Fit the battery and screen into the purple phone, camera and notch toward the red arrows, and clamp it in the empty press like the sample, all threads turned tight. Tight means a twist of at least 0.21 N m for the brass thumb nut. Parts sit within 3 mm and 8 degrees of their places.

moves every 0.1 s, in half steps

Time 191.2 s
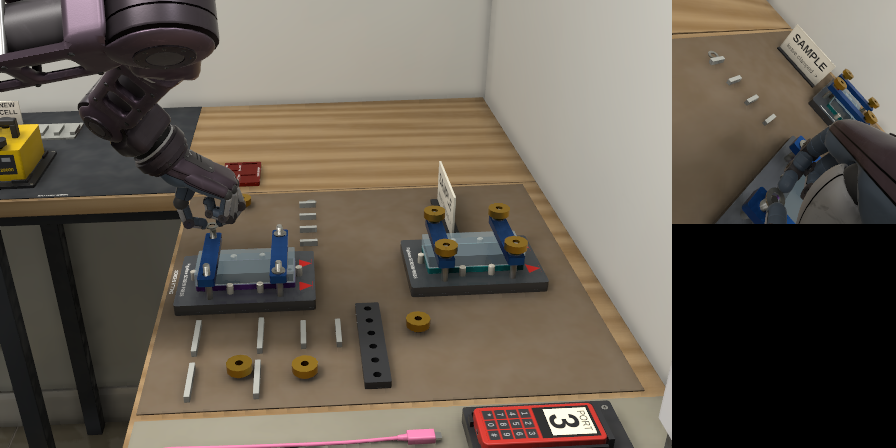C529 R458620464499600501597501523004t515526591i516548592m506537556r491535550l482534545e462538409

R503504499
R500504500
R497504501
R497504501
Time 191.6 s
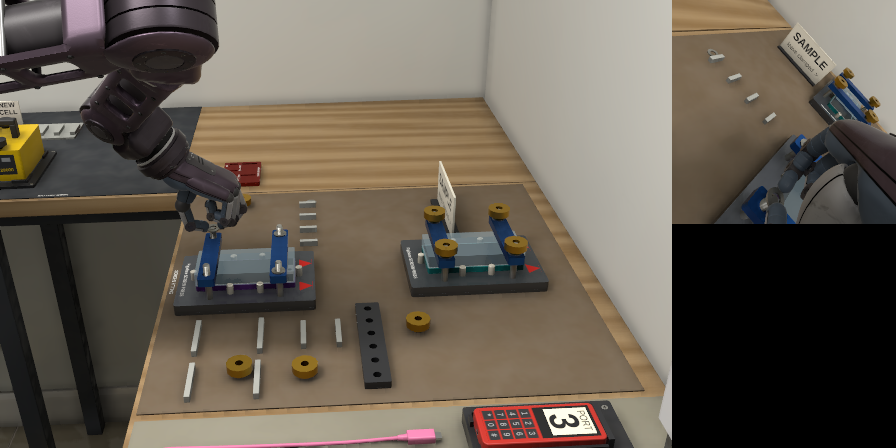C529 R458621464499600501597501523004t515525591i516548592m506537556r491535550l482534545e462539409

R497506501
hold
hold
hold
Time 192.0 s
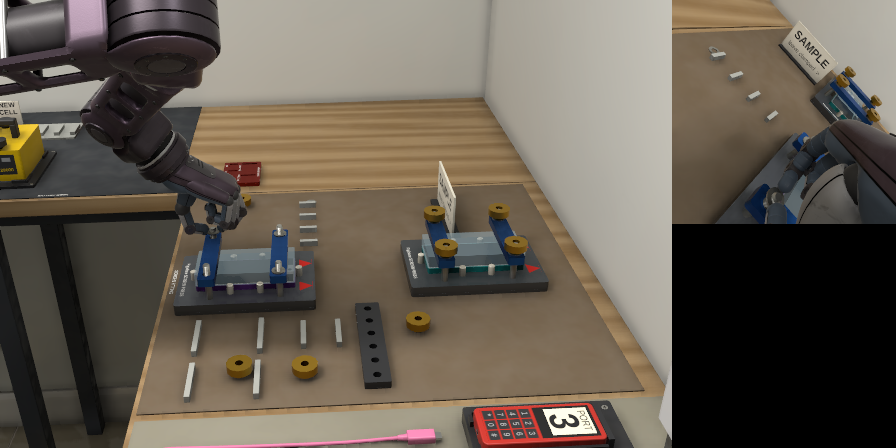C529 R458622464499600501597501523004t515525591i516548592m506537556r491535550l482534545e462539409

R499506502
R499512502t501503498i500497499
R497512501t500501500i500499500
Rt500499500i500501500
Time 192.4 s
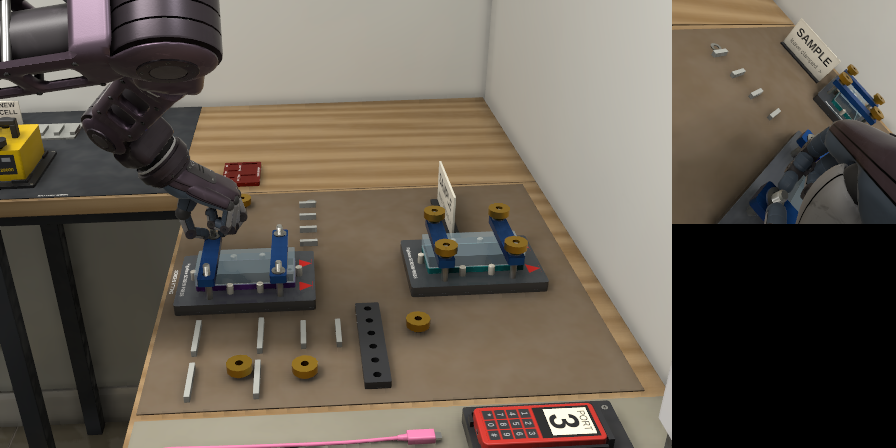C529 R458624464499600501597501523004t515525591i516548592m506537556r491535550l482534545e463541410

Rt500496500i500503500
Rt500494500i500506500
Rt499497500i499508500m500500503r500499502l500500501
Rm500500505r500498503l500499503
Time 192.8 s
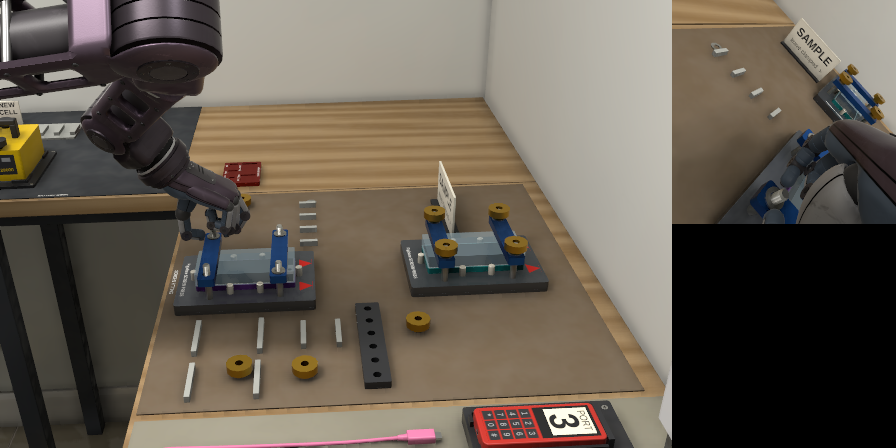C529 R458624464499600501597501523012t514521591i515555592m506537557r491534551l482534546e463541410

Rm500500505l500499503
R499496502t500499500i499503500r500499502l501499503
R502480505m500500502r500500502
R506464511500502500500e493468501
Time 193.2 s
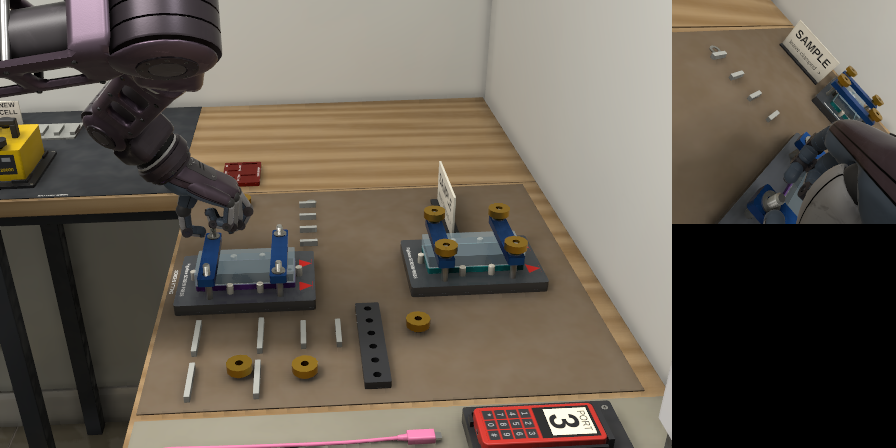C529 R459622465499600501597501523014t514520591i514558592m506537562r491533554l482532549e462540409

R518458533500506500500e493462521
R530464558500512500500r500500501
R545476583498518499500
R555490596498520499500
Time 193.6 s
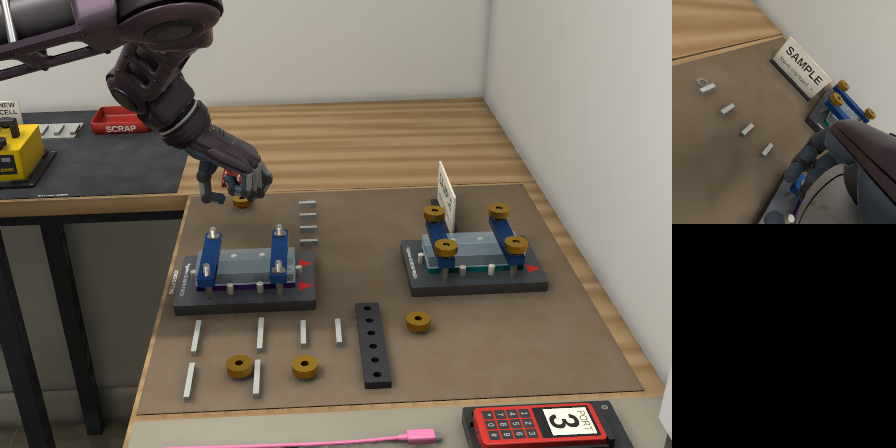C529 R466616476499600500599501514015t514520591i514559592m506537562r492533555l482532550e462534417

R560502603499522497500e496512593
R561510606501522498500e493522596
R559520605501522498500e488532596
R557528600501520498500e485548594
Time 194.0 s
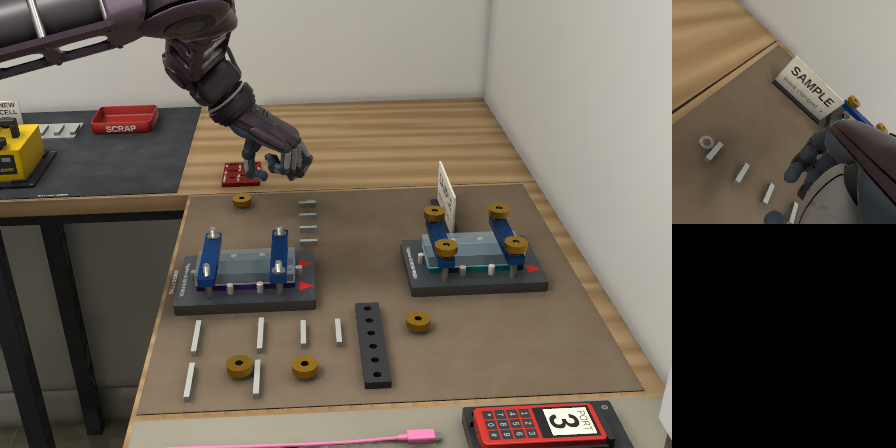C529 R478618496499600500600501499015t514520591i514559592m506537562r492533555l482532550e461538435

R553538591501520498500e479554592
R546544581499516497500e475564586
R532548559499512497500e477558564
R520546538501508498500
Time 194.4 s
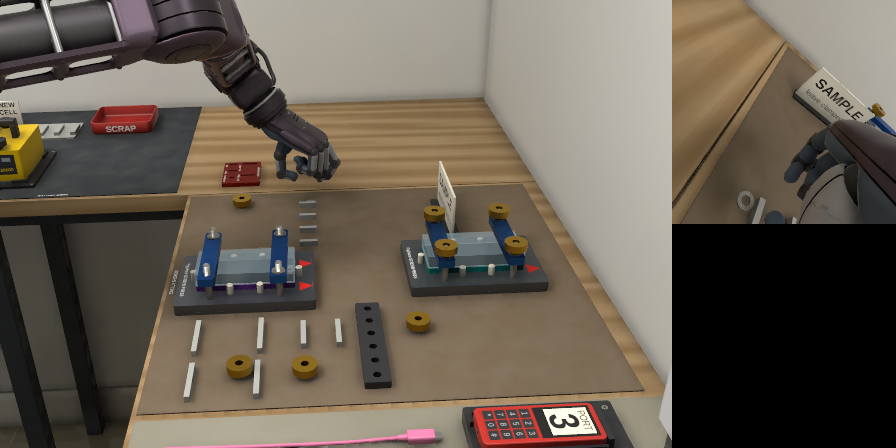C529 R485625509499600499599501490015t514520591i514559592m506537562r492533555l482532550e456549451

R510530516
R503514504
hold
hold
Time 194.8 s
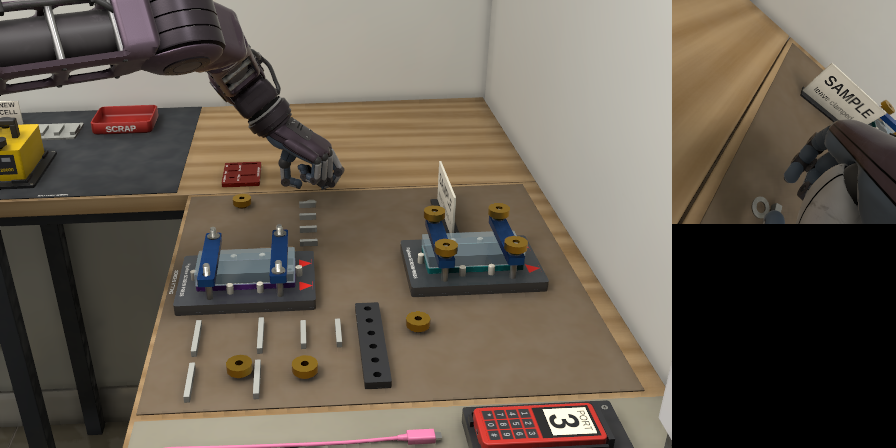C529 R487630511499600500599501488015t514520591i514559592m506537562r492533555l482532550e455553454

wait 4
R498498499
hold
hold
hold
R498512499
R498524499
